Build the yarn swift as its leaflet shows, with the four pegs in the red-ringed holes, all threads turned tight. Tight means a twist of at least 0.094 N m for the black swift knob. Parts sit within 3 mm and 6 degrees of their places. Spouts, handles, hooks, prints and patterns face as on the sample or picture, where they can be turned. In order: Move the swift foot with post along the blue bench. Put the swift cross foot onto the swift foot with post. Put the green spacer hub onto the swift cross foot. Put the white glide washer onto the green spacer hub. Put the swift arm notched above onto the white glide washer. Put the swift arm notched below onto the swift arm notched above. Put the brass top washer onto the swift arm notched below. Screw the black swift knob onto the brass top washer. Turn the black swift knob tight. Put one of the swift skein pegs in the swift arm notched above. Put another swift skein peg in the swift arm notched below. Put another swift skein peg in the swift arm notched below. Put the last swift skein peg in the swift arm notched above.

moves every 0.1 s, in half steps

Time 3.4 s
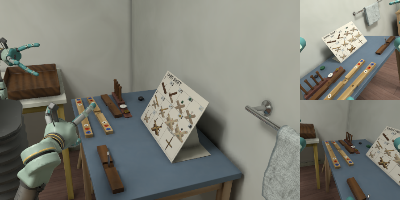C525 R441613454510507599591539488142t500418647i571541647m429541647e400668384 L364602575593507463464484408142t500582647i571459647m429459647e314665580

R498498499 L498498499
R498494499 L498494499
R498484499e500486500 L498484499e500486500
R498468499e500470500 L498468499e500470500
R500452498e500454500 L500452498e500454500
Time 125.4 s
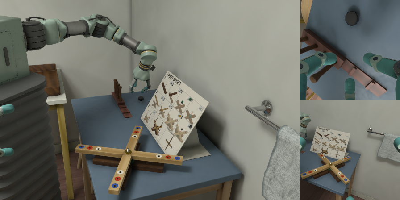C525 R418579392580507560553539425142t500418647i571541647m429541647e339634374 L488651613475593527595529486049t500532646i528484646m472484647e440564600

L519514592464500470500
L518518586465500470500
L515524577467500469500
L512532565472500470500
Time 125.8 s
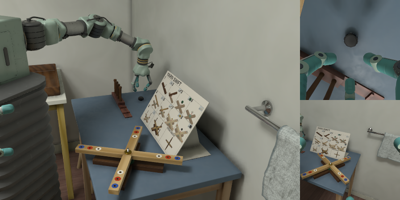C525 R418579392580507560553539425142t500418647i571541647m429541647e339634374 L491655627491599507598510482049t500532646i528484646m472484647e436565602

L510534549479500474500
L507534529
L503526512
hold
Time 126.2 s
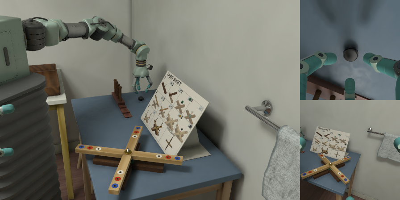C525 R418579392580507560553539425142t500418647i571541647m429541647e339634374 L493661632500600500598500481049t500532646i528484646m472484647e440567600

L498504499
hold
hold
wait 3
L497496497
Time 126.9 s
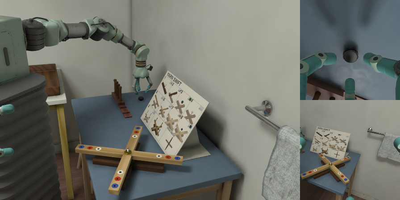C525 R418579392580507560553539425142t500418647i571541647m429541647e339634374 L493661632500600500598500481049t500532646i528484646m472484647e440567600

L497494495
hold
hold
hold
hold
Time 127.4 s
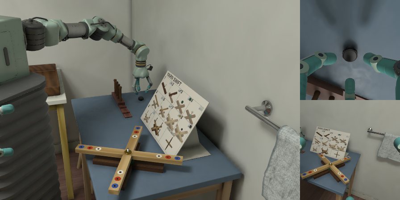C525 R418579392580507560553539425142t500418647i571541647m429541647e339634374 L493661631500600500598500482049t500532646i528484646m472484647e440567600

L498510499
L498524500
L498544500
L498552500
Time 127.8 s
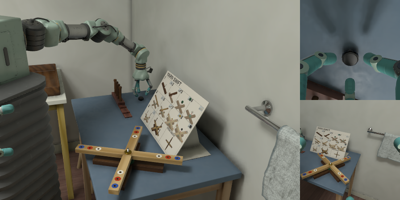C525 R418579392580507560553539425142t500418647i571541647m429541647e339634374 L493666631500600500598500482049t500532646i528484646m472484647e442569598

L498548499
L498536499
L498520499
hold
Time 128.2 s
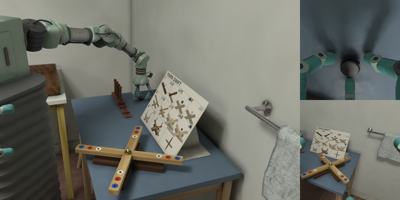C525 R418579392580507560553539425142t500418647i571541647m429541647e339634374 L493672631500600500598500481049t500532646i528484646m472484647e446575594

hold
Lt500497500i497502500m503502500
Lt500489500i490506500m510506500
Lm510506500
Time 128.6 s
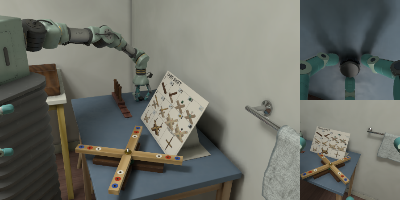C525 R418579392580507560553539425142t500418647i571541647m429541647e339634374 L493672631500600500598500481036t500526646i523487647m477487647e446576594

Lt500489500i491506500m509506500
Lt500498499i496502498m504502498
Lt500496498i492504496m508504496
Lt500493496i489506494m511506494
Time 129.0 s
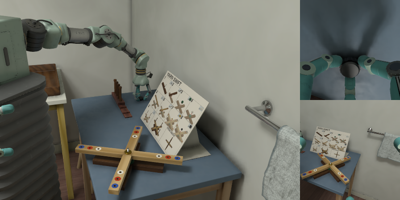C525 R418579392580507560553539425142t500418647i571541647m429541647e339634374 L493672631500600500598500481029t500523646i519489646m481489646e446576594

Li490506495m510506495
hold
Li491505496
Lm509505496
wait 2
L498478500
L497460497500498500500
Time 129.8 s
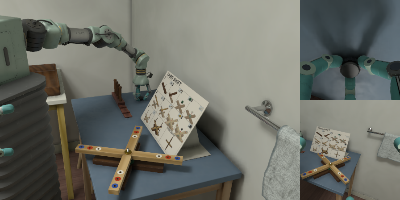C525 R418579392580507560553539425142t500418647i571541647m429541647e339634374 L493672631500600500598500481028t500522646i519489646m481489646e446575594

L495440487503496505500
L491428473509494512500
L487426458519492518500
L484432444526490522500
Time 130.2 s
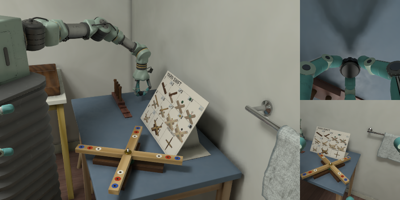C525 R418579392580507560553539425142t500418647i571541647m429541647e339634374 L492662628494600504599506485028t500522646i519489646m481489646e441567600

L483442434533488525500
L484448428537486524500
L482456422539484523500
L481460416540484521500
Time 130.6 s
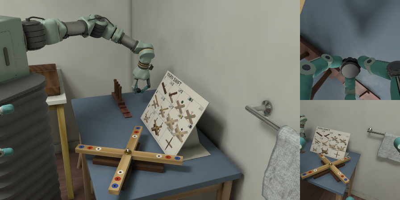C525 R418579392580507560553539425142t500418647i571541647m429541647e339634374 L489654617480596521597522495028t500522646i519489646m481489646e438564601

L477464409541482516500
L476468403540482513500
L474470397539482509500
L475472393541482506500e554502453
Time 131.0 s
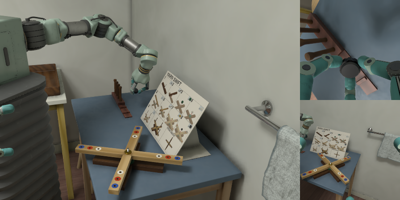C525 R418579392580507560553539425142t500418647i571541647m429541647e339634374 L485649602469587539595529510028t500522646i519489646m481489646e444563597

L474474389539482500500
L473476383538484495500
L474478381534484487500
L476478378529486482500
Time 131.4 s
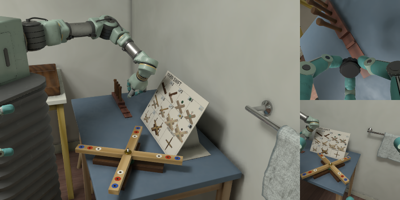C525 R418579392580507560553539425142t500418647i571541647m429541647e339635374 L482645583466577555594523525028t500522646i519489646m481489646e454564589

L476480378525486475500
L477482378519486470500
L479484377516486465500
L484486378512488464500
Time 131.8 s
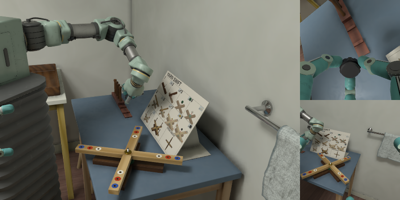C525 R418579392580507560553539425142t500418647i571541647m429541647e339635374 L479642563474574562594505534028t500522646i519489646m481489646e462564579

L486486380509488463500
L489488381509488461500e552500411
L491488383504488460500e550492405
L493490384500490461500i492506496e546490404
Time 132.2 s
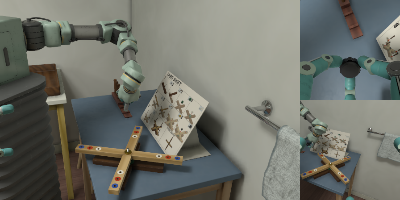C525 R418579392580507560553539425142t500418647i571541647m429541647e339634374 L478640544486575565590482539028t500522646i519489646m481489646e470564566

L494492386494490460500e538494412
L496492387488488462500e530500422
L499492391481488464500e522506433
L500494393475486467500e517510444
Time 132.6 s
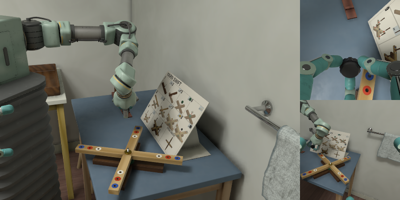C525 R418579392580507560553539425142t500418647i571541647m429541647e338634375 L478639525500579561582465546028t500522646i519490646m481489646e476564553

L503496396470486470500e512516456
L505496398466484473500e508522467
L507498403462484479500
L507500405459484486500
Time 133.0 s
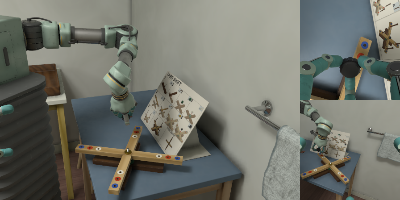C525 R418579392580507560553539425142t500418647i571541647m429541647e338634374 L479640507509588547571462559028t500522646i519490646m481489646e477567547

L508500409459484492500
L511502413458484496500
L510504417457484501500
L511508421456482505500
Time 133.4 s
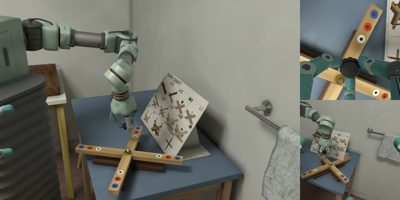C525 R418579392580507560553539425142t500418647i571541647m429541647e339634374 L481641491509596526564475573028t500522646i519490646m481489646e477572546

L511512427457484509500
L509516436462486512500
L507522453469490510500
L503526470481492507500
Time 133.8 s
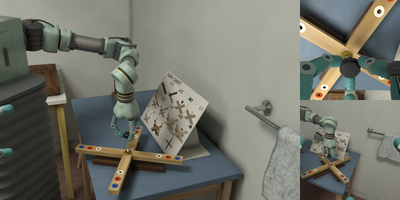C525 R418579392580507560553539425142t500418647i571541647m429541647e338634374 L483644480502600505558495581028t500522646i519490646m481489646e475580547

L500524485488496503500
hold
L498506500
hold
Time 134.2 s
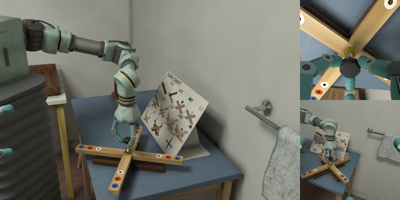C525 R418579392580507560553539425142t500418647i571541647m429541647e338634374 L483647478500600500557500582028t500522646i519490646m481489646e474584547

hold
Lt500492497i491504496m508506496
hold
hold
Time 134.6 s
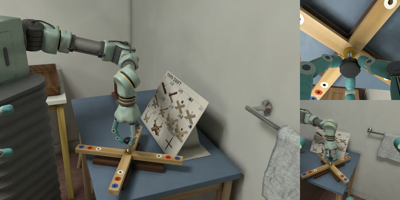C525 R418579392580507560553539425142t500418647i571541647m429541647e338634374 L483647478500600499557500582028t500522646i519489646m481490646e474584548

L499498502
L499498504
hold
hold
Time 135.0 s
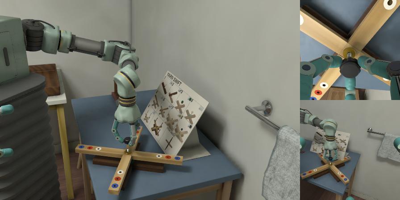C525 R418579392580507560553539425142t500418647i571541647m429541647e339634374 L483647478500600500557500582028t500522646i519489646m481490646e474584548

hold
L496510501502500500500
L496520501503500497500i492506497m509505496
L496528501
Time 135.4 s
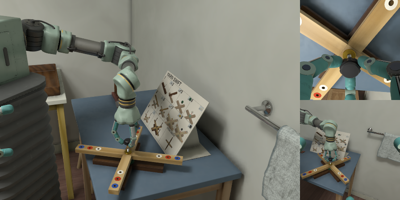C525 R418579392580507560553539425142t500418647i571541647m429541647e339634374 L483649478501600501557499582028t500522646i519489646m481490646e474584547

L496526501
L498522500
L498516500
L498510500
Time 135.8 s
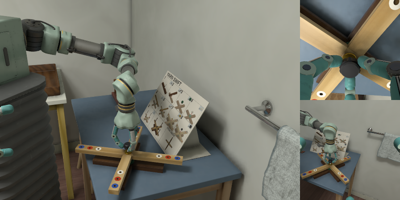C525 R418579392580507560553539425142t500418647i571541647m429541647e339634374 L483653478502600501557498582028t500522646i519489646m481489646e473587547

hold
hold
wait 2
L499504502t500489495i487508493m513508493
L499510502500508500500i486508493m514508493
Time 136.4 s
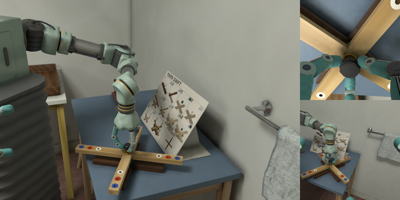C525 R418579392580507560553539425142t500418647i571541647m429541647e338634374 L483654478502600501557498582028t500522646i519489646m481489646e473587547

L499510502500544500500t500488495
L499504502500586500500
L499500502500618498500
L499498502501632498500
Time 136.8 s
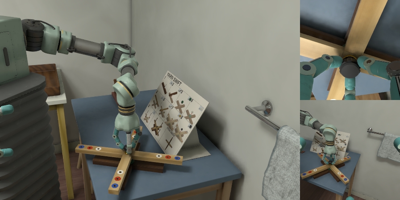C525 R418579392580507560553539425142t500418647i571541647m429541647e338634374 L483656478502600500583498556028t500521645i519489646m481489646e474585547

L499498502501636498500
L499498502502636500500
L499498502500638500500
L499498502500638500500
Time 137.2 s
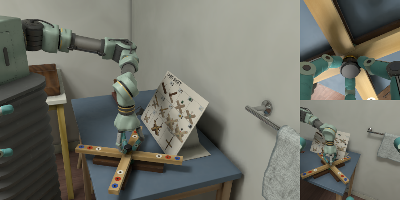C525 R418579392580507560553539425142t500418647i571541647m429541647e338634374 L483656478502600499598498482028t500522645i518489646m481489646e475580547

L499498502500638500500
L499498502500638498500
L498498500500638498500
L498498500500638498500
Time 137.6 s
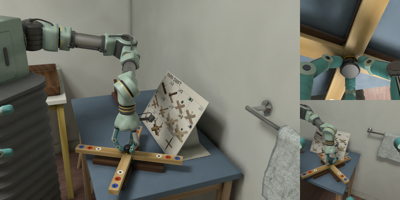C525 R418579392580507560553539425142t500418647i571541647m429541647e339634374 L483656478501600498557498418028t500522646i518489646m481490646e476575546

L498498500502638500500
L498498500502638500500
L498498500500638500500e508466482
L498498500500638500500
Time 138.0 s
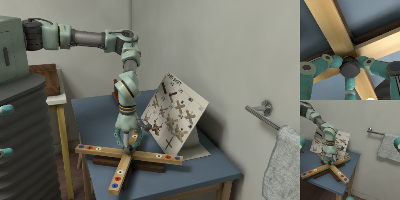C525 R418579392580507560553539425142t500418647i571541647m429541647e339634374 L483656478499600499482499402028t500522645i519489646m481489646e478570544

L498498500500638498500i487509493
L498498500500638498500
L498498500500638498500
L498498500500638500500
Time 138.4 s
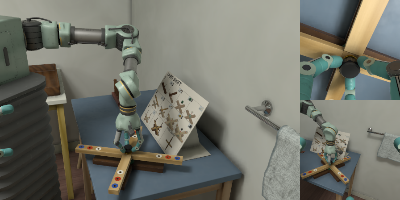C525 R418579392580507560553539425142t500418647i571541647m429541647e338634374 L483656478499600499418499443028t500521645i519489646m481489646e479565541

L498498500502638500500
L498498500502638500500
L498498500502638500500
L498498500500638500500
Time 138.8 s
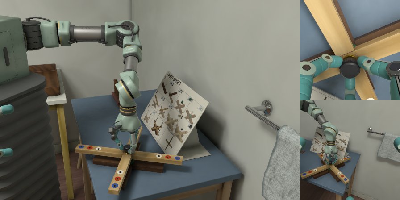C525 R418579392580507560553539425142t500418647i571541647m429541647e338634374 L483656478499600501401498517028t500521645i519489646m481489646e479560538

L498498500500638500500
L498498500500632500500
L496498501500596500500
hold
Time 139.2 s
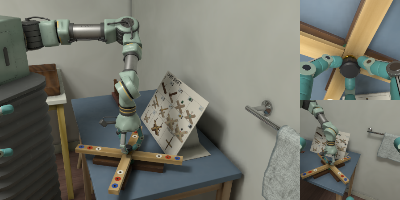C525 R418579392580507560553539425142t500418647i571541647m429541647e338634374 L483656478499600502438498578027t500522645i519489646m481489646e480556535

hold
hold
hold
L498498500
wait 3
Lt500494498i494505497m507504497
Lt500499500i499500500m501500500
Lt500501500i501499500m499499500
Lt500503500i502499500m498499500
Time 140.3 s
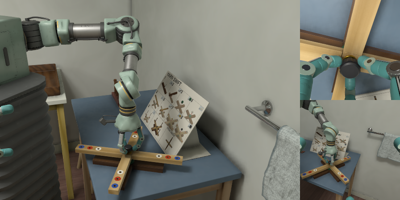C525 R418579392580507560553539425142t500418647i571541647m429541647e338634374 L483656478499600502444498583030t500523646i519488646m479488646e480556535

Lt500504500i503499500m497498500
Li503499500
L499496502m498499500
L499496502t500502500i502499500m498499500
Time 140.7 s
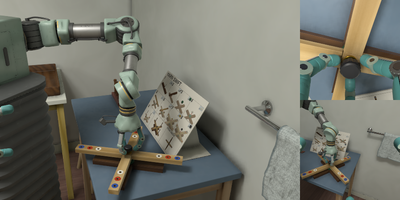C525 R418579392580507560553539425142t500418647i571541647m429541647e338634374 L483656478499600502444498583038t500527646i523487646m476487646e480556535

L499494502500500498500i502499500
L499492502498500499500m499499500
L499492502496476499500t500501500m499499500
L499494502496434499500i501499500
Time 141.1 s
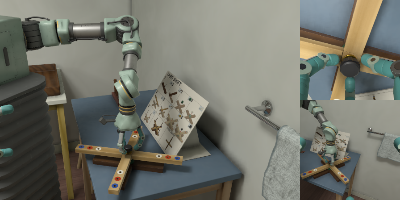C525 R418579392580507560553539425142t500418647i571541647m429541647e338634374 L483655478500600500439500579041t500528646i524486646m475486646e479556536

L499496502498394499500
L499496502500370500500
L498498500500362500500
L498498500498358500500
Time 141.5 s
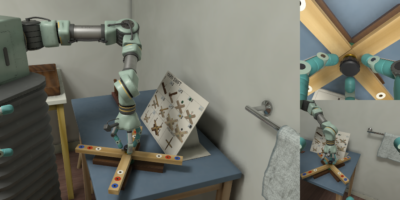C525 R418579392580507560553539425142t500418647i571541647m429541647e338634374 L483655478500600500402500521042t500529646i525485646m475485646e479559538

L498498500498358500500
L499498502498356500500
L499498502500358500500e498522509
L499498502500358500500
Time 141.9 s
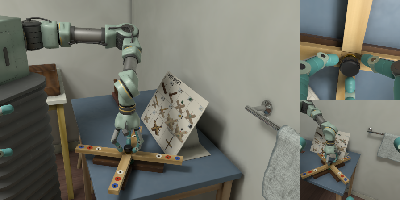C525 R418579392580507560553539425142t500418647i571541647m429541647e338634374 L483655478500600500418500443042t500529646i525485646m475485646e479564541

L498496500500358500500
L498496500498356500500
L498498500498356500500
L499498502498358500500
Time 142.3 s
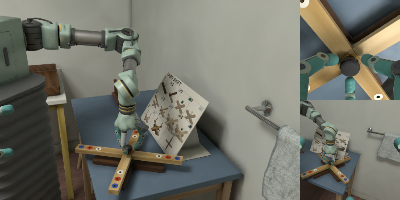C525 R418579392580507560553539425142t500418647i571541647m429541647e339634374 L483655478500600500484500401042t500529646i525485646m475485646e478568543

L499498502500382500500
L499498502500424500500
hold
hold
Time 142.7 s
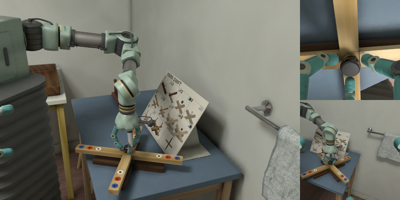C525 R418579392580507560553539425142t500418647i571541647m429541647e339634374 L483655478500600500527500404042t500529646i525485646m475485646e477572544

hold
hold
L498498500500456500500
L498498500500412500500
